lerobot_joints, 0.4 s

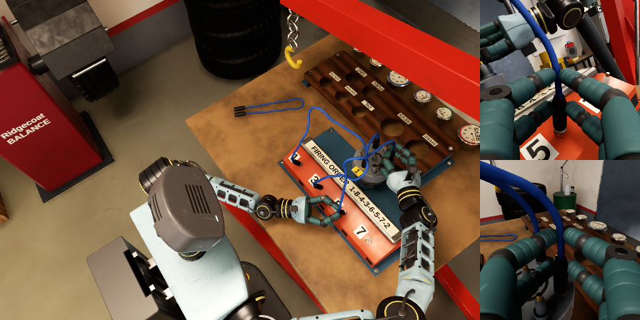R joints 93 34 -113 73 38 27 145, 669 -29 224, 50 86 -10, 87 -50 1, 4, tips 18 -9 132, 19 11 132, -19 13 131, -19 -12 130. L joints 11 31 -57 110 -115 -19 -153, 451 -48 124, 68 -70 23, -61 -70 -37, 2, tips 18 7 132, 19 -12 131, -19 -13 130, -19 12 130. Torso joints 658. Base. Camera 81 -326 1215, 19 48 -86, 83 -55 -12
{"right_j1.pos": 92.7, "right_j2.pos": 34.1, "right_j3.pos": -113.3, "right_j4.pos": 72.9, "right_j5.pos": 38.3, "right_j6.pos": 26.7, "right_j7.pos": 145.0, "right_grip.pos": 3, "right_thumb_x.pos": 18.3, "right_thumb_y.pos": -8.8, "right_thumb_z.pos": 132.1, "right_index_x.pos": 18.6, "right_index_y.pos": 10.9, "right_index_z.pos": 132.4, "right_middle_x.pos": -18.6, "right_middle_y.pos": 13.2, "right_middle_z.pos": 131.1, "right_ring_x.pos": -18.6, "right_ring_y.pos": -11.9, "right_ring_z.pos": 130.3, "left_j1.pos": 11.0, "left_j2.pos": 31.5, "left_j3.pos": -57.4, "left_j4.pos": 109.7, "left_j5.pos": -114.7, "left_j6.pos": -19.3, "left_j7.pos": -153.0, "left_grip.pos": 2, "left_thumb_x.pos": 18.2, "left_thumb_y.pos": 6.6, "left_thumb_z.pos": 132.1, "left_index_x.pos": 18.6, "left_index_y.pos": -11.6, "left_index_z.pos": 131.4, "left_middle_x.pos": -18.6, "left_middle_y.pos": -12.7, "left_middle_z.pos": 129.7, "left_ring_x.pos": -18.6, "left_ring_y.pos": 11.9, "left_ring_z.pos": 130.0, "t1.pos": 658.4, "forward.pos": 0.0, "left.pos": 0.0, "turn_left.pos": 0.0}

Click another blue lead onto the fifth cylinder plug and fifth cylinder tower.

{"right_j1.pos": 93.3, "right_j2.pos": 34.3, "right_j3.pos": -113.7, "right_j4.pos": 73.4, "right_j5.pos": 38.1, "right_j6.pos": 26.4, "right_j7.pos": 145.4, "right_grip.pos": 23, "right_thumb_x.pos": 18.3, "right_thumb_y.pos": -22.6, "right_thumb_z.pos": 130.2, "right_index_x.pos": 18.6, "right_index_y.pos": 22.7, "right_index_z.pos": 130.6, "right_middle_x.pos": -18.6, "right_middle_y.pos": 22.1, "right_middle_z.pos": 130.9, "right_ring_x.pos": -18.6, "right_ring_y.pos": -22.2, "right_ring_z.pos": 130.5, "left_j1.pos": 10.0, "left_j2.pos": 31.4, "left_j3.pos": -56.6, "left_j4.pos": 110.5, "left_j5.pos": -114.2, "left_j6.pos": -18.6, "left_j7.pos": -154.4, "left_grip.pos": 23, "left_thumb_x.pos": 18.2, "left_thumb_y.pos": 23.1, "left_thumb_z.pos": 131.2, "left_index_x.pos": 18.6, "left_index_y.pos": -22.8, "left_index_z.pos": 131.6, "left_middle_x.pos": -18.6, "left_middle_y.pos": -22.0, "left_middle_z.pos": 131.8, "left_ring_x.pos": -18.6, "left_ring_y.pos": 21.8, "left_ring_z.pos": 131.2, "t1.pos": 658.5, "forward.pos": -0.1, "left.pos": 0.0, "turn_left.pos": 0.0}
